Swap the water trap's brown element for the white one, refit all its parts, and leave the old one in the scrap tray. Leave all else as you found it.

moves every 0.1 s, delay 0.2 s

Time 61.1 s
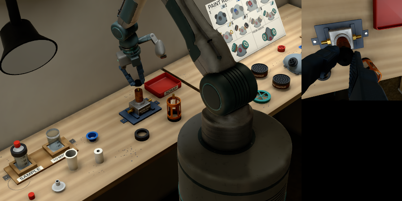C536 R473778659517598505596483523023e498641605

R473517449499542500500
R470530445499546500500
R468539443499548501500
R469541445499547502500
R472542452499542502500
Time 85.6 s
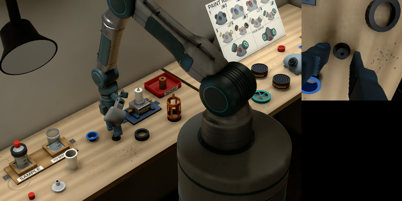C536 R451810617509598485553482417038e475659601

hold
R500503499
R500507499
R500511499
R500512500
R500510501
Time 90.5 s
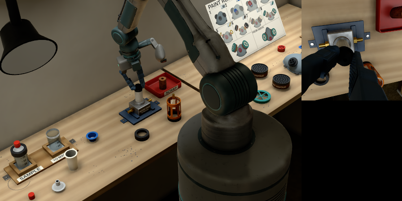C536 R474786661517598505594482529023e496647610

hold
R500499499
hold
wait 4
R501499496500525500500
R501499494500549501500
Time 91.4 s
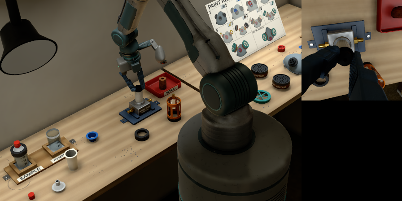C536 R474787661517598505594482529023e496647610

R500499492500562501500
R499500493500563501500
R497500493500563501500
R496500494500563501500
R495500495500563501500
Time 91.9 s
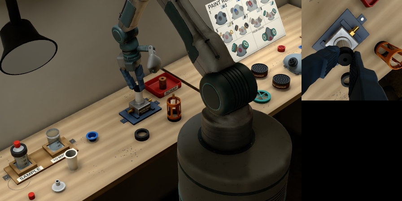C536 R473787658515598490582482446023e498650613

R495500497500563501500
R495500498500562501500
R494500500500562500500
R495500501500563500500
R495500502500563501500
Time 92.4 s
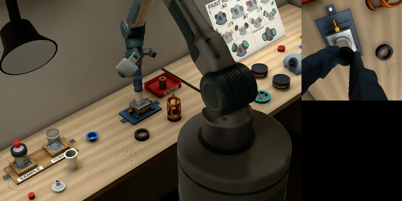C536 R470787657498598483489482402022e502649615

R496500503500563501500
R497500504500563501500
R499500505500563501500
R500499505500562501500
R501499505500558500500
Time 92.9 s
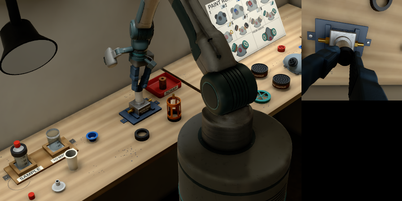C536 R467787659483598494407482467022e505645613

R502499505500555500500
R503499504500550501500
R503499503500546501500
R504499502500544501500
R504499502500540500500
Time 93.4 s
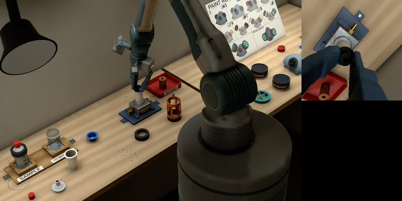C536 R468787662486598510421483558022e503643610

R504499501500536500512
R502499500500524500500
R501499500500511501500
hold
hold
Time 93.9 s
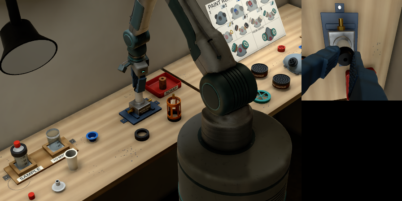C536 R469787663494598516465483592031e501643609

R498499498500488500500
R496499498500471500500
R495498498501460500500
R496498497501456500500
R497498495500454500500
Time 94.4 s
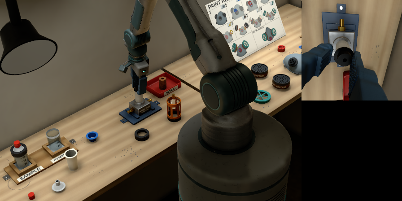C536 R468787663490598514444483581034e502643610

R497498494500452500500
R498498492500448500500
R499499491500443500500
R501499490500439499500
R502499491500437500500
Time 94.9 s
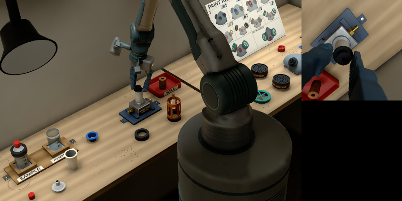C536 R467787661482598502402482511034e504644612

R504499491500437500500
R506499492500437500500
R507499493500437499500
R508499495500437499500
R509499497500438499500
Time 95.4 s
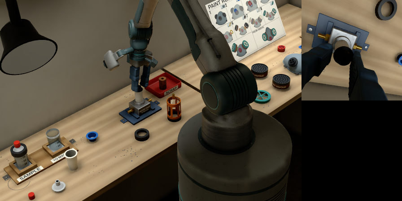C536 R468787657490598485446482417034e503648615

R509498499500438499500
R508499500500438499500
R507499502500437499500
R507499504500437499500
R506498506500438499500
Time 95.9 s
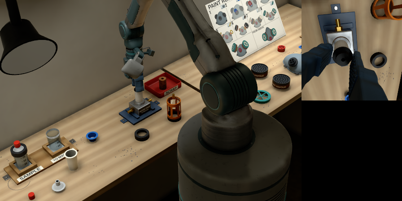C536 R473787657509598485550482415034e499650614

R503498507501438499500
R501499507501440499500
R499499505501450499500
R498498503500463500478
R499498501500480500500
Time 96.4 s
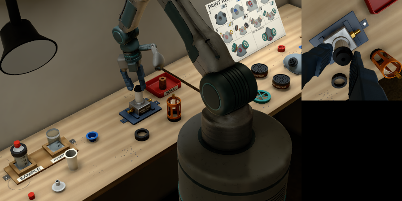C536 R474787660518598501598482504034e496648610

hold
hold
hold
hold
R501499497500524500500
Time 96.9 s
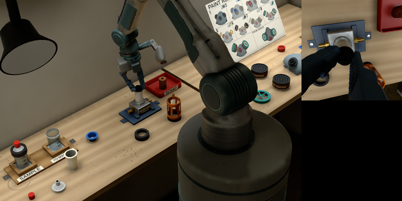C536 R474787661517598505594482529023e496647610

R501499494500549500500
R500499493500562501500
R499499493501563501500
R497499494500564501500
R496499494500564501500
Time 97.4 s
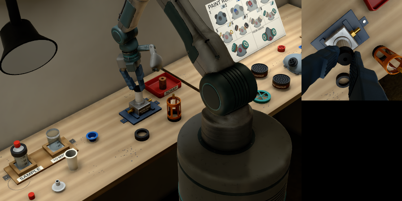C536 R473787659516598492588482456023e497649612

R495499495500564501500
R495499497500563501500
R494499498500563501500
R494499500500564501500
R495499501500564500500
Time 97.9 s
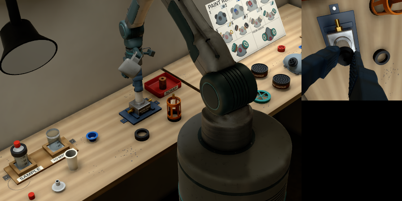C536 R470787657500598482500482402022e501650615

R495499502500564500500
R496499504500564500500
R497499505500563501500
R498499505500563501500
R500499506500563501500
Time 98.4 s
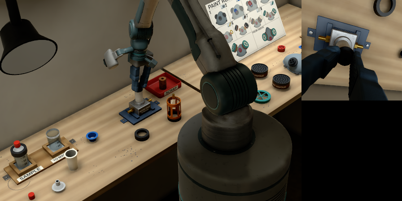C536 R468787659484598492412482456022e505646614

R501499505500560500500
R502499505500555500500
R503499504500550501500
R504499503500547501500
R504499502500544501500
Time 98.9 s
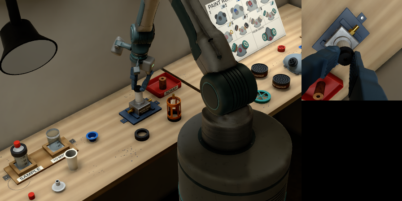C536 R468787662485598509416483551022e504643611

R504499502500540500500
R504499501500535500512
R502499501500524500500
R501499500500511501500
hold
